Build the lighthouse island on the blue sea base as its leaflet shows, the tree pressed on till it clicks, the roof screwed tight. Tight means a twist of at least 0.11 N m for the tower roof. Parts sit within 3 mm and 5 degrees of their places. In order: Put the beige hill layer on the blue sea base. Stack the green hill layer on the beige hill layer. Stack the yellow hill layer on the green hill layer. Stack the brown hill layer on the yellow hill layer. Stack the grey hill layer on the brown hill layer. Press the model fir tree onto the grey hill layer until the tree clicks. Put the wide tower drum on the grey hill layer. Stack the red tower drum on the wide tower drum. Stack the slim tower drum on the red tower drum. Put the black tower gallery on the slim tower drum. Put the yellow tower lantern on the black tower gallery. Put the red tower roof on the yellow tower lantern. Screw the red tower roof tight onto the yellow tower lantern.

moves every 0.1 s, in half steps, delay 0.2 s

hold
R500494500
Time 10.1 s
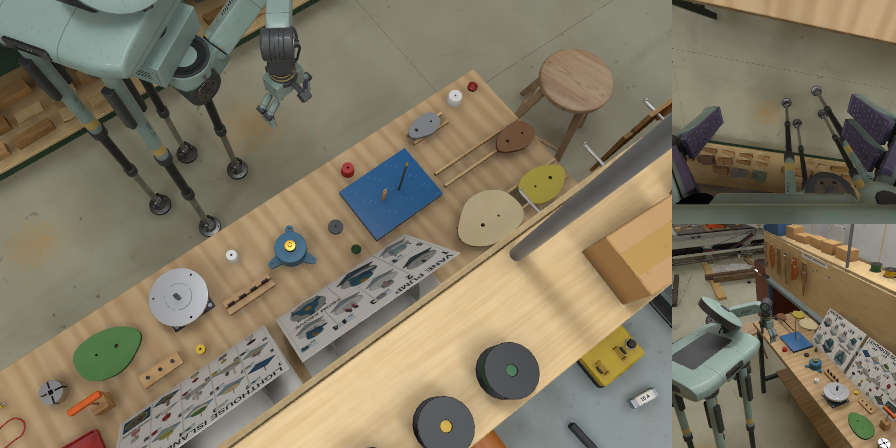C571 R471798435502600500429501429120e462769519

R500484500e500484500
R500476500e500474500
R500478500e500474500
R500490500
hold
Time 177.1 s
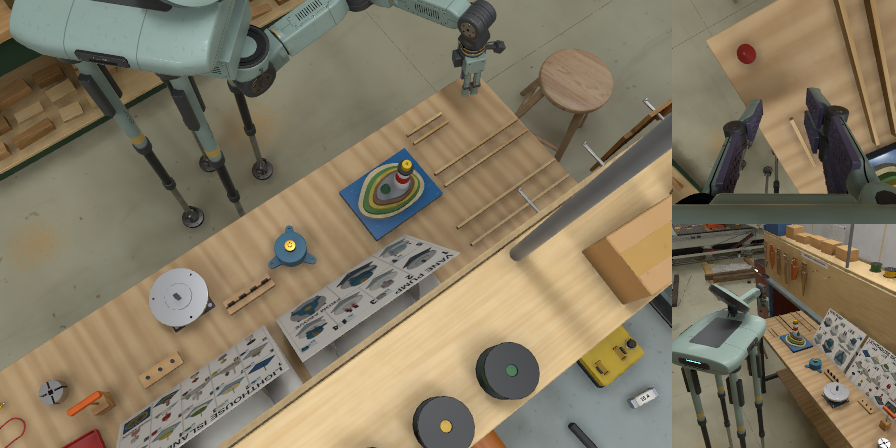C571 R595821469512599497519494402046e516788519

R537552543502480510500
R520538524502490506500
R508520508502496502500
hold
hold
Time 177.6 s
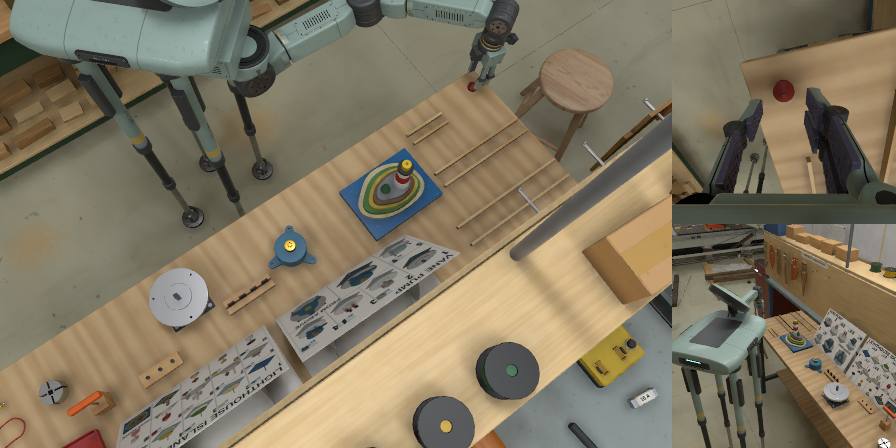C571 R606834483500600500540499408046e522793510

hold
R500510498
R500524498
R500534498
R500536498
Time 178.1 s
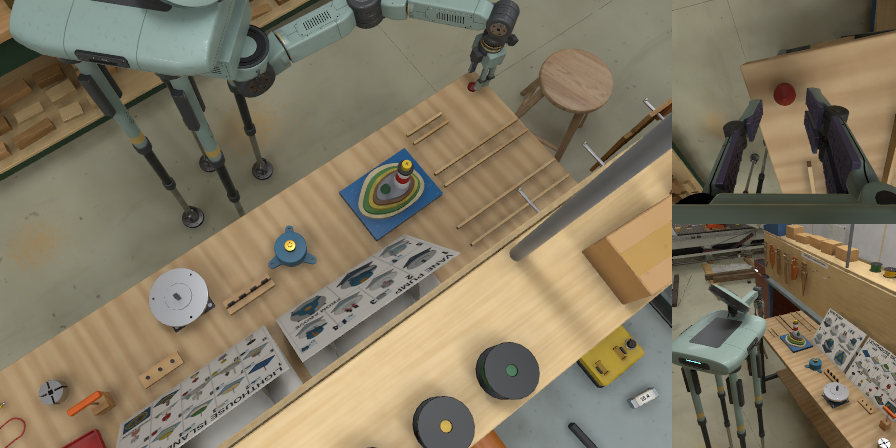C571 R606836483500600500540500409046e522794510

R500536498
R500530500
R500522500
R500516500
hold
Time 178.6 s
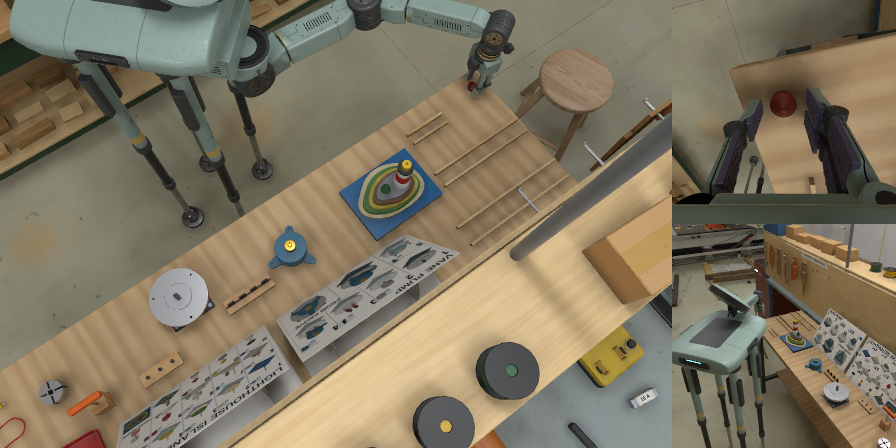C571 R607845483500600500540500409046e522799512

R500502500
R500500500500502500472
hold
hold
hold
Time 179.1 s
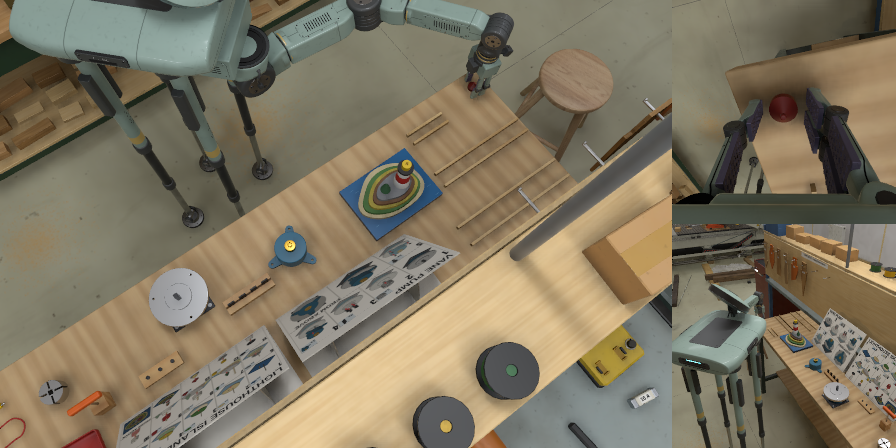C571 R607846483500600500540500408043e522799512

hold
hold
hold
hold
hold
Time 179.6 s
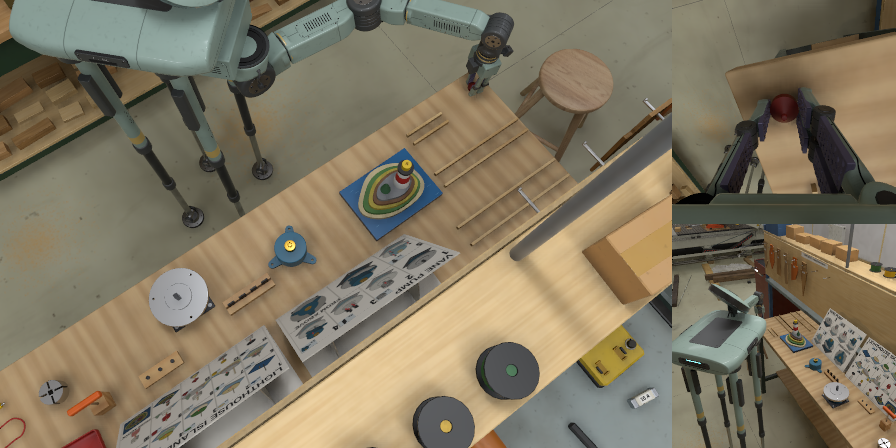C571 R607846483500600500540500408028e522799512

hold
R500486500
R498470498
R494454486500498500500
R486448472500496500500
R473442448500488500500
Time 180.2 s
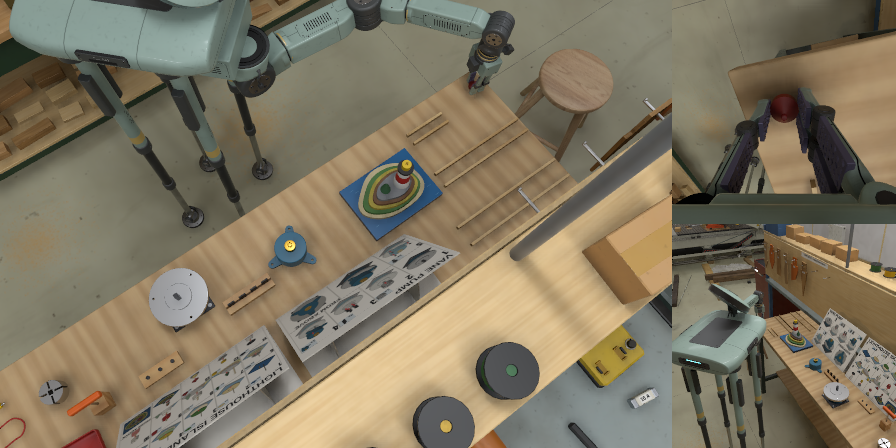C571 R606844483500600500540500408028e522798512

R461438427500480500500
R452438411500476500500e494454488
R450444411500474500500e494452484
R450448409498472502500
R450450409498472502500
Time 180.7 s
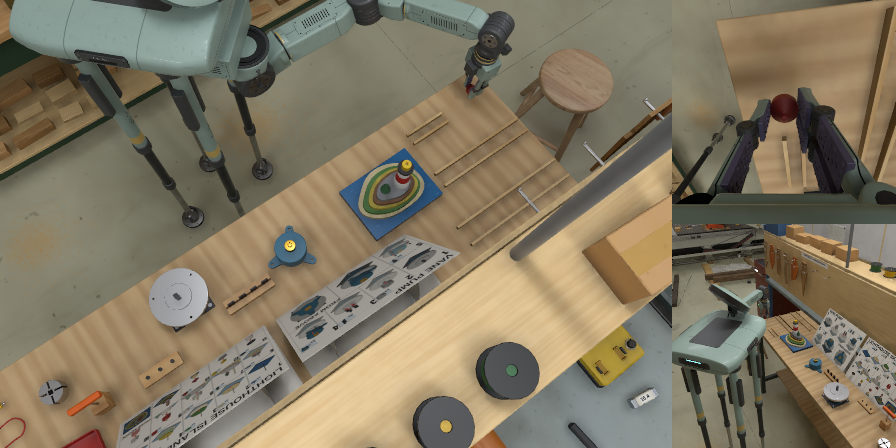C571 R599829468501600501551500414028e521789510

R448450405498472502500
R448452407500472500500
R446454405500472500500
R446456405498472500500
R446458407498470502500
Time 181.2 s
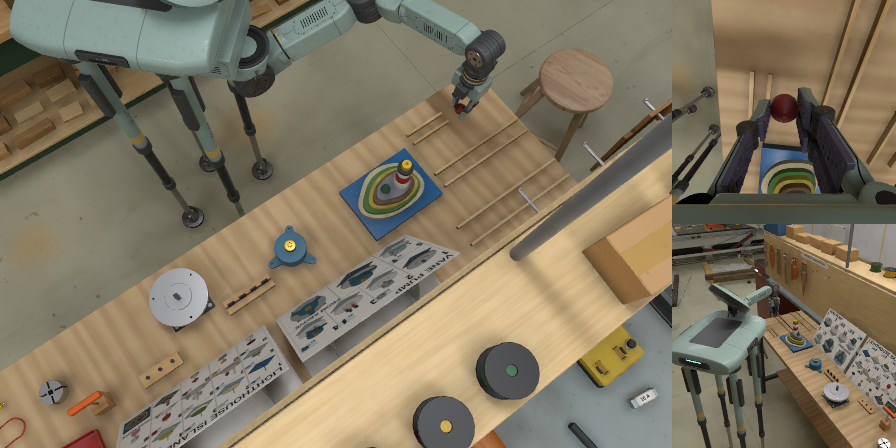C571 R585814441501600501573500431028e522777500

R446458407498470502500
R444456405500470500500e507480440
R442458405500468500500
R440462407500468500500
R438462407498466500500
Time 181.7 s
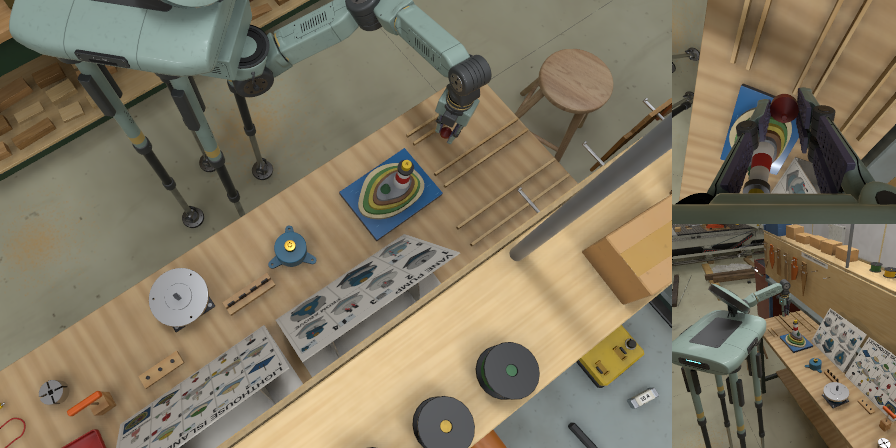C571 R570803417501600501588499453028e523771486

R437468415498466500500
R439474427498466502500
R447486449500472502500
R462498473500482500500
R480502490
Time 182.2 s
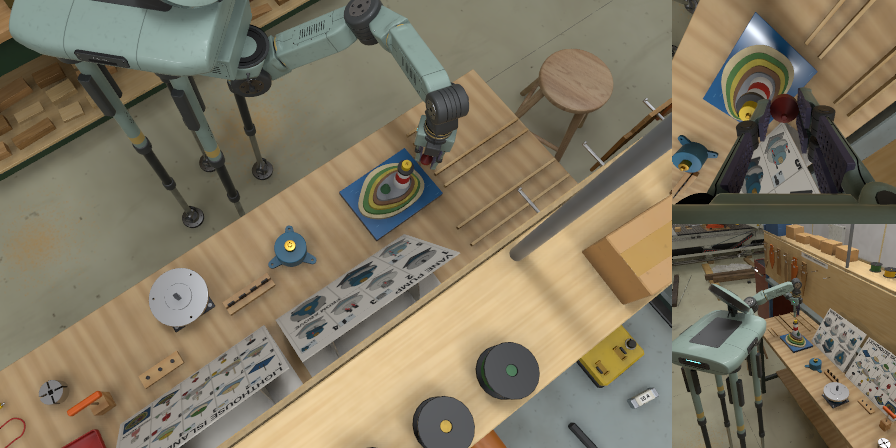C571 R556795396501600501598499479028e521764474

hold
hold
hold
R490502510500498502500
R480504518
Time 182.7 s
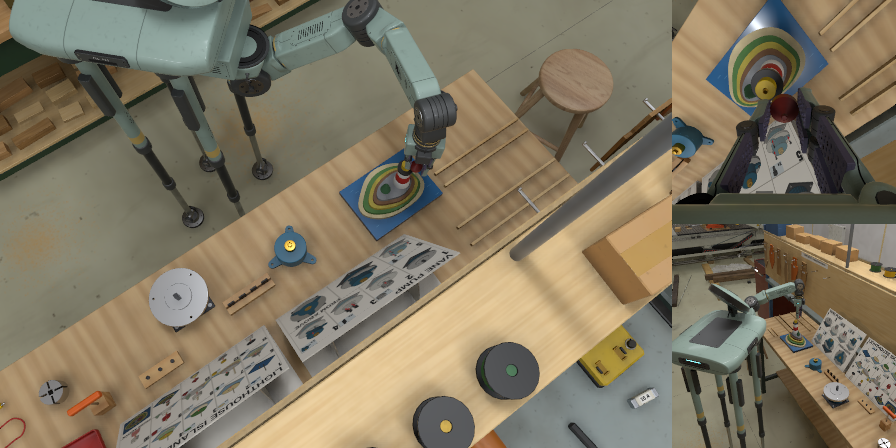C571 R551795393501600501599499487028e520763472

R476506522
R480508518
R488510510
R496510502500500502500
R500510500
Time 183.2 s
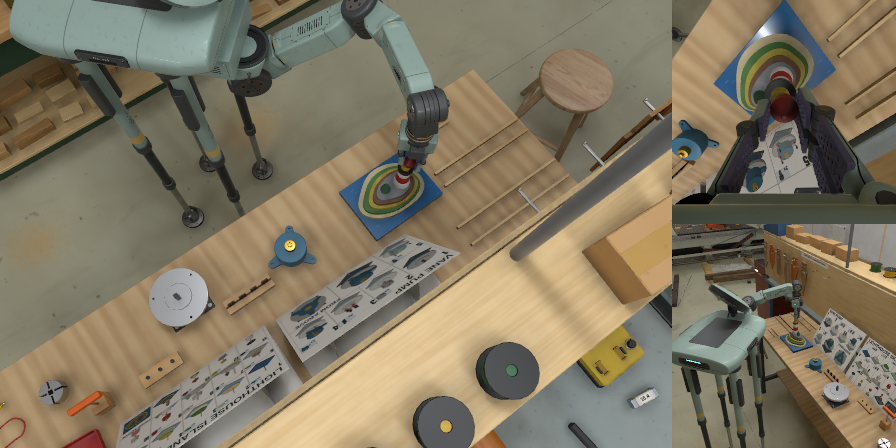C571 R547796397500600500599500488028e519762478

R500508500
hold
hold
R500504500500532500500
R500504500500566500500e516526498
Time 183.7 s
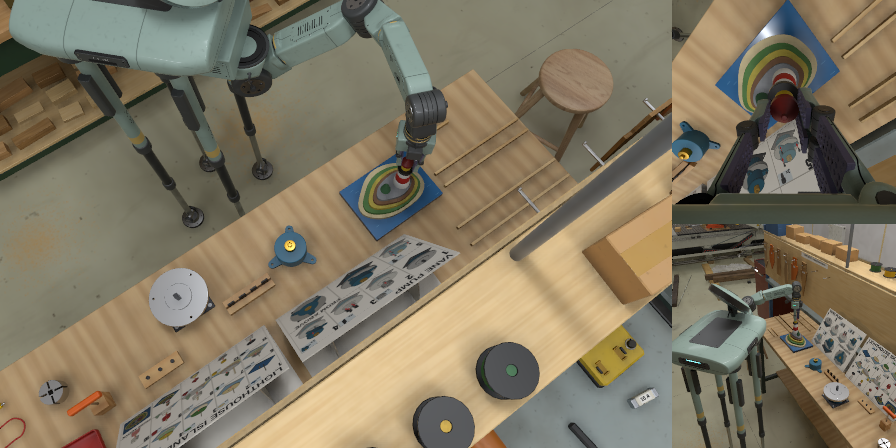C571 R546798397499600500599501487028e520763479

R500504500500594500500
R500504500500608500500
R500504500500616500500
R500504500500616502500
R500504500500616502500
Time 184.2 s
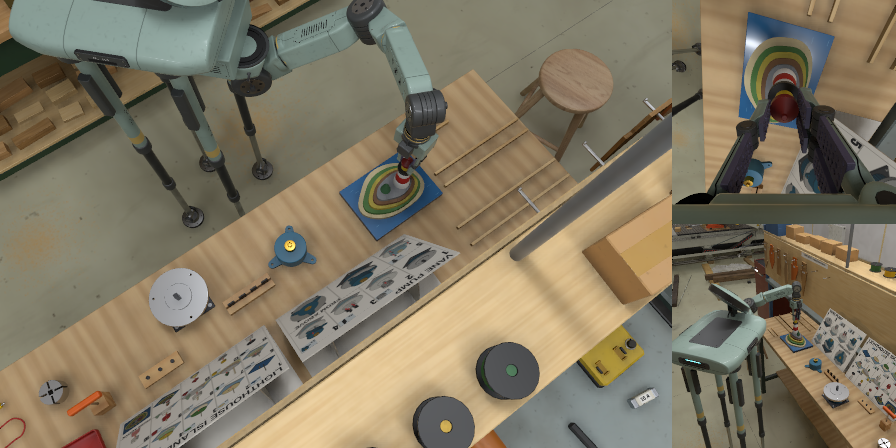C571 R546798397500600501568501427028e523768478

R500504500498616502500e508520500
R500504500500618500500
R500504500500616500500e502506500
R500504500500616500500e498496504
R500504500500618502500
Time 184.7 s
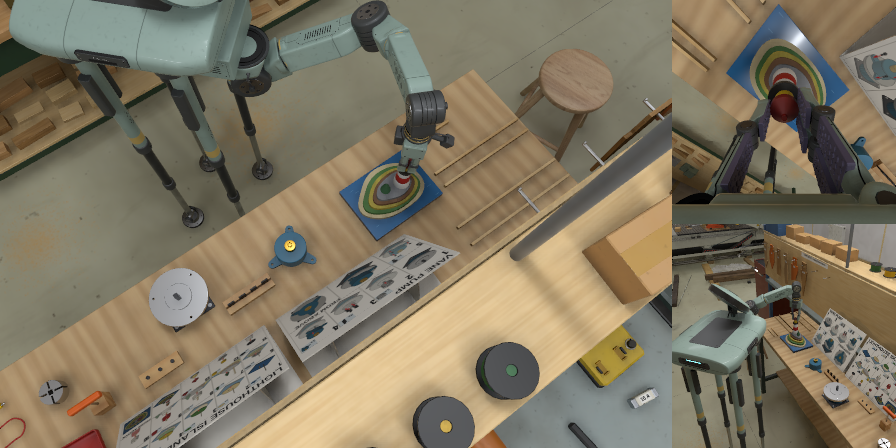C571 R546798397500600501474501404028e525774476

R500504500500614502500e498498504
R500504500500616502500
R500504500500616502500e502506500
R500504500500618502500e500502502
R498504500500614502500
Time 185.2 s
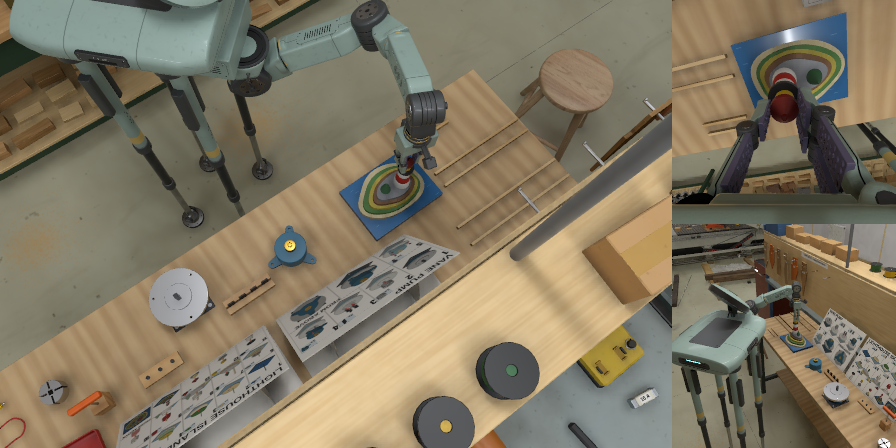C571 R546798397500600500401500484028e525774476

R498504500500616502500e498498502
R498504500500616502500
R498504500500618502500e500500502
R500504500500618502500e500498502
R498504502500616500500
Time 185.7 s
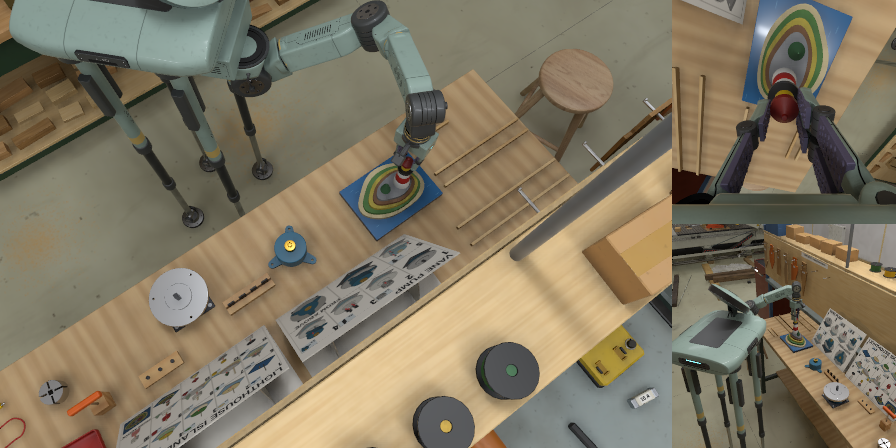C571 R546798397500600500427500568028e525774476

R500504502500616500500e500500500
R500504502502614502500
R500504500502616502500e498498500
R500504500500616500500e498496502
R500504502500606500500
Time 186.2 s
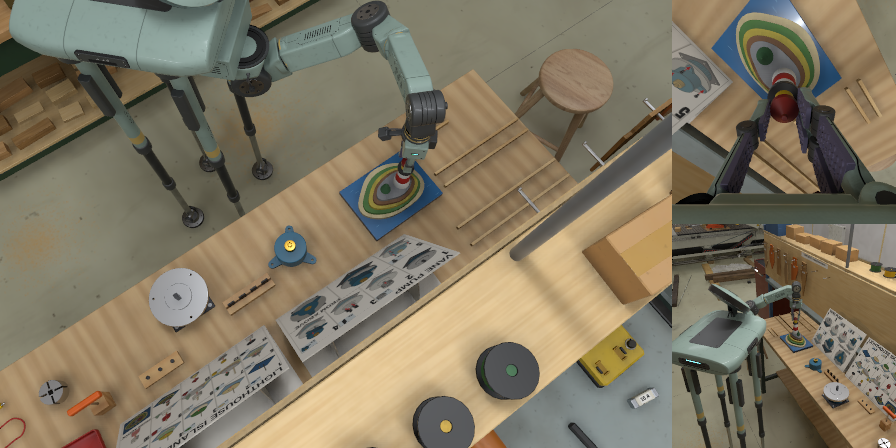C571 R546798397500600500520500598028e526774476

R500504502500596500500
R500504502500576500500
R500504500502554500500
R500504500502530500500
hold
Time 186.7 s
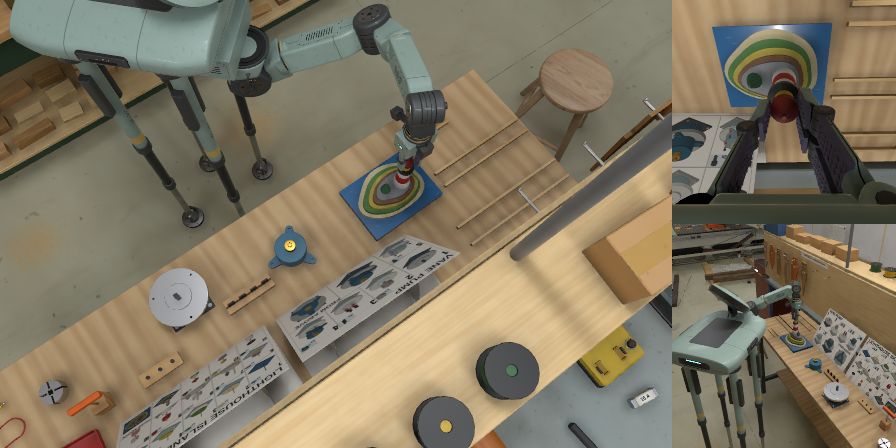C571 R546798397500600500585500552028e526776476

R500504502500504500500
hold
hold
R500504500500500500514
R500504500500498500509
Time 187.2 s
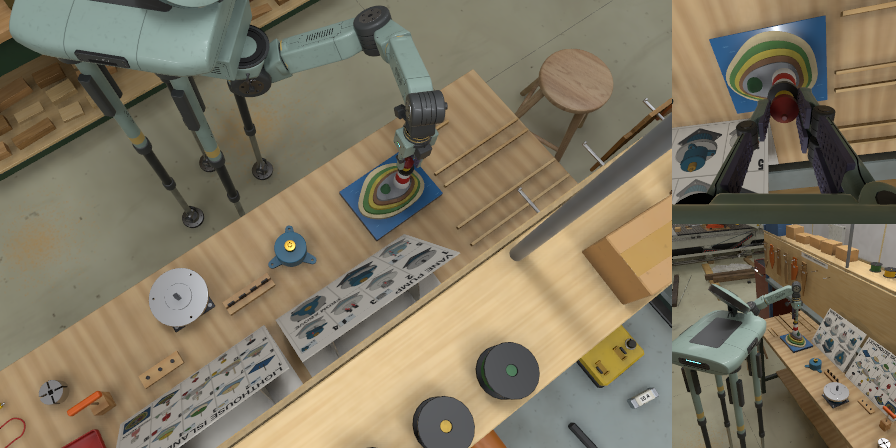C571 R546798397500600500590500544028e527777475

hold
hold
R500500500500496500500
R500500500500468500500
R500500500500436500500
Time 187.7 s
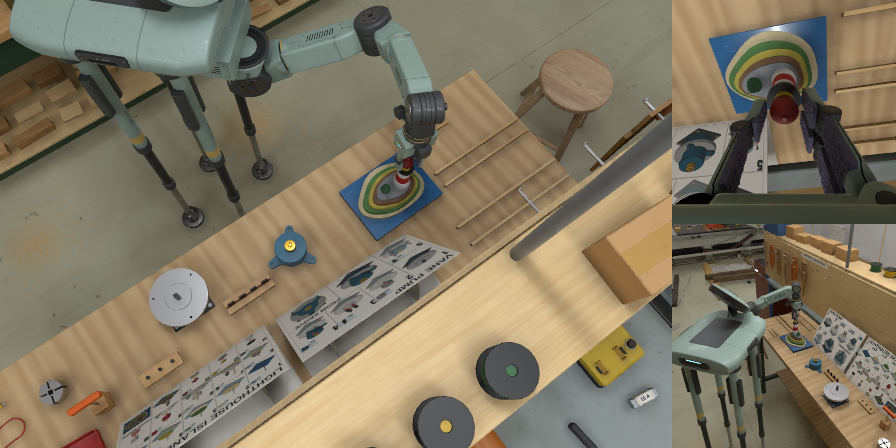C571 R546799397500600500589500545037e527777476

R500498500500408500500
R500500500502392500500
R500500500500388500500
R500500500500386500500
R500500502500384500500e482464510
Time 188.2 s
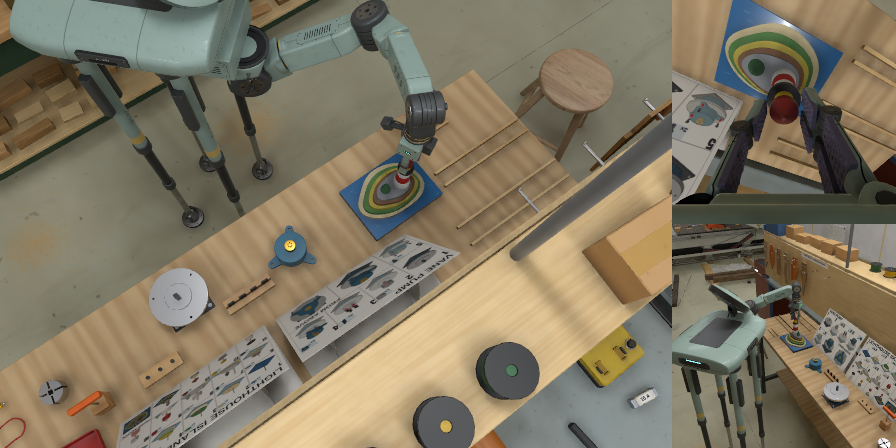C571 R546799397500600501539500592037e525773477

R500498502500386500500
R500500500500384498500
R500500500500384500500e494492502
R500500500500384500500e500500500
R502500500500384500500e504506500
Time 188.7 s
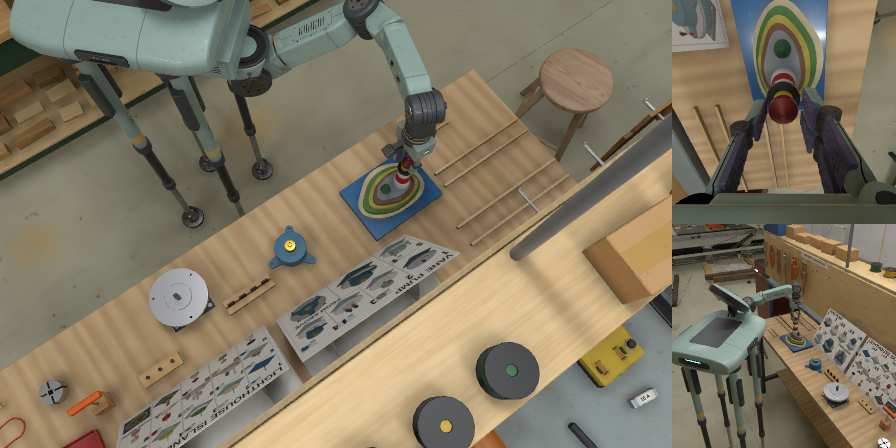C571 R546799397500600501441499581037e521765479

R500500500500384500500e500498500
R500500500500386500500e502502500
R500500500500384498500e498498500
R500500500500384498500e500502500
R500500500500384500500e498498500
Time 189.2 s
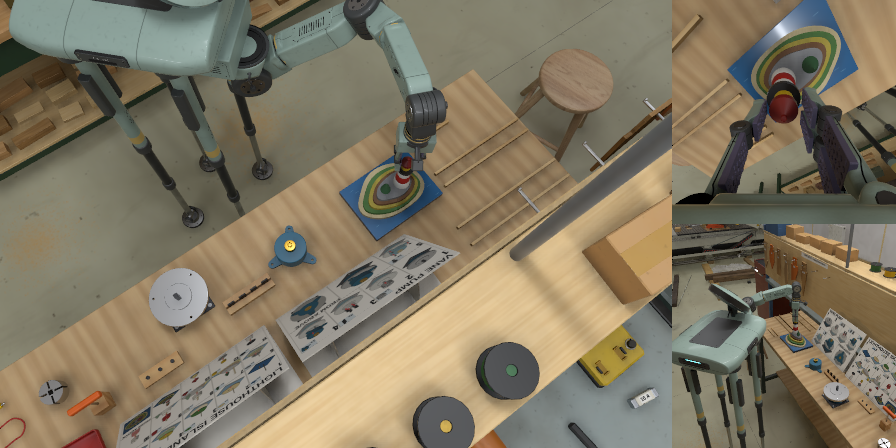C571 R546798397499600500400499492037e521765479

R500500500500386500500e502502498
R500500500500384500500e500498500
R500500500500386500500e502502500
R500500500500384500500e498496500
R500502500500384500500e502502498
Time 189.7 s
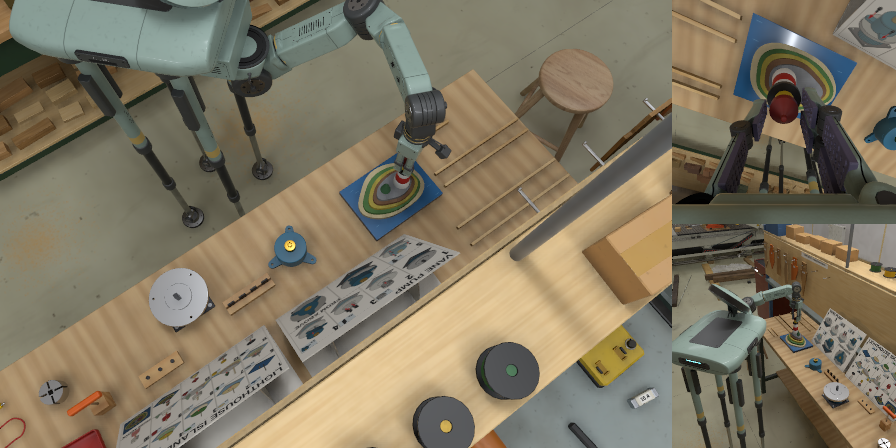C571 R546798397500600500456500410037e521765479

R500500500502386500500e498498500
R500500500500384500500e502502498
R500500500500386500500e498498500
R500500500500386500500e502502500
R500500500500394500500
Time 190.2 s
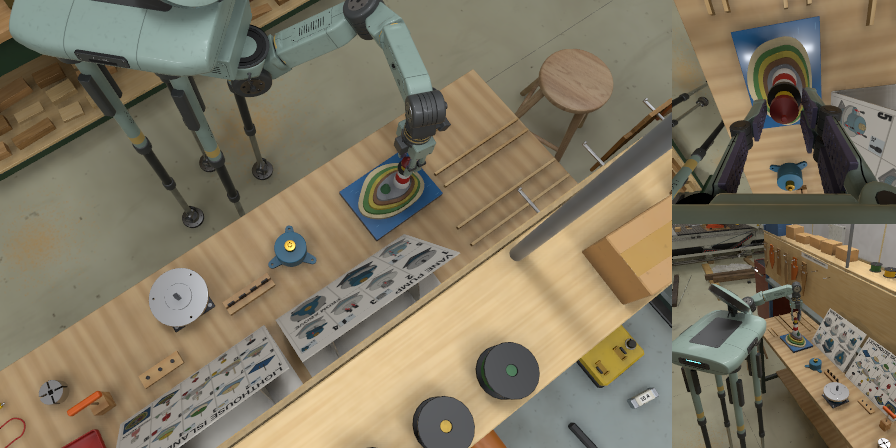C571 R546798397500600500555500416037e521765479

R500500500500404500500
R500500502500426500500e488482500
R500498500500444500481
R500500498500470500500
R500498500
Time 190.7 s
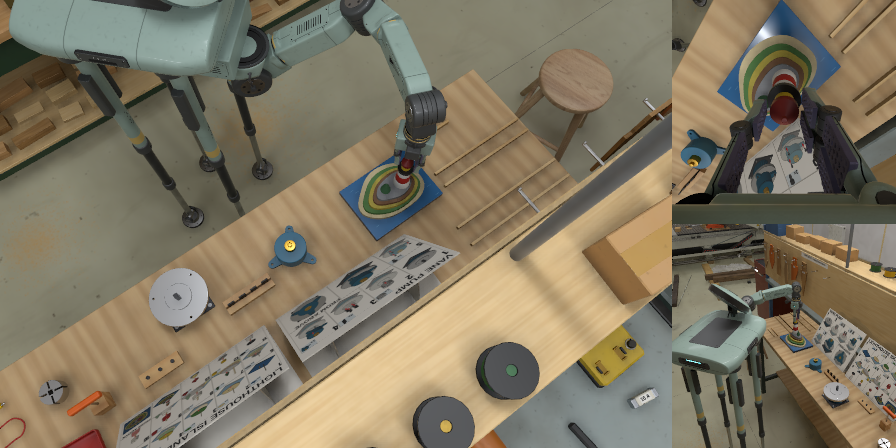C571 R546799397500600500599501487037e518762479

R500500500
hold
hold
R500500500500506500500
R500500500500534500500
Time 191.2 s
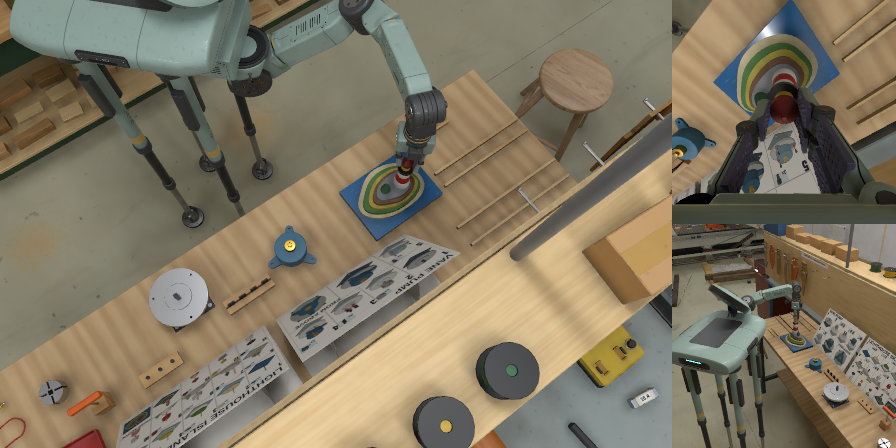C571 R546798397499600500600501492028e518761479

R500500500500566500500
R500500500500594500500
R500500500500608500500
R500500500500616500500e522536494
R500500500500616500500
